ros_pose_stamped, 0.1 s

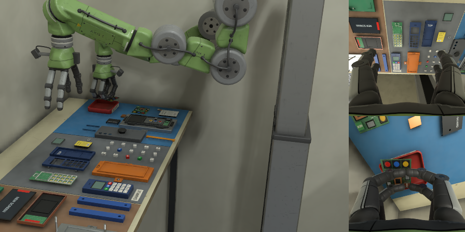R 608 -268 910, -1 0 -100, 30 95 0, 0, tips 18 -8 130, 18 5 130, -18 12 131, -18 -12 131. L 542 283 1110, 0 0 -100, 0 -100 0, 126, tips 18 74 147, 18 -74 147, -18 -74 147, -18 74 147. Base. Camera -27 1606 1616, 17 -92 -37, -98 -20 4
right_pose: {position: {x: 0.6079, y: -0.2679, z: 0.9100}, orientation: {x: -0.154, y: -0.988, z: -0.002, w: 0.003}}
right_gripper: {position: 0.0000}
right_thumb: {thumb_x: 0.0184, thumb_y: -0.0079, thumb_z: 0.1300}
right_index: {index_x: 0.0184, index_y: 0.0054, index_z: 0.1303}
right_middle: {middle_x: -0.0184, middle_y: 0.0116, middle_z: 0.1312}
right_ring: {ring_x: -0.0184, ring_y: -0.0119, ring_z: 0.1313}
left_pose: {position: {x: 0.5424, y: 0.2833, z: 1.1100}, orientation: {x: -1.000, y: 0.000, z: 0.001, w: 0.000}}
left_gripper: {position: 0.1261}
left_thumb: {thumb_x: 0.0184, thumb_y: 0.0740, thumb_z: 0.1466}
left_index: {index_x: 0.0184, index_y: -0.0741, index_z: 0.1465}
left_middle: {middle_x: -0.0184, middle_y: -0.0741, middle_z: 0.1465}
left_ring: {ring_x: -0.0184, ring_y: 0.0741, ring_z: 0.1465}
base: {forward: 0.0000, left: 0.0000, turn_left: 0.000}

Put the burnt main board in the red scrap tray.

right_pose: {position: {x: 0.6203, y: -0.2761, z: 0.8978}, orientation: {x: -0.045, y: -0.999, z: -0.003, w: 0.000}}
right_thumb: {thumb_x: 0.0184, thumb_y: -0.0072, thumb_z: 0.1301}
right_index: {index_x: 0.0184, index_y: 0.0032, index_z: 0.1291}
right_middle: {middle_x: -0.0184, middle_y: 0.0076, middle_z: 0.1293}
right_ring: {ring_x: -0.0184, ring_y: -0.0071, ring_z: 0.1290}
left_pose: {position: {x: 0.5425, y: 0.2832, z: 1.1099}, orientation: {x: -1.000, y: 0.000, z: 0.001, w: 0.001}}
